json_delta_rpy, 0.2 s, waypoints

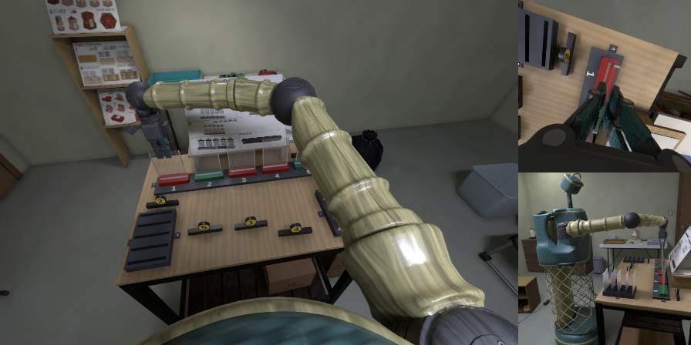R 871 109 142, 1 0 -100, 99 -17 1, 7. Base. Head -19 44. Camera 128 -27 672, 68 -23 -69, -32 -95 0

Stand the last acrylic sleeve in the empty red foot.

{"arm": {"position": {"x": 0.8, "y": -0.1, "z": -1.7}, "rotation": {"roll": 0.3, "pitch": 0.2, "yaw": 0.4}, "grip": 0.16}}
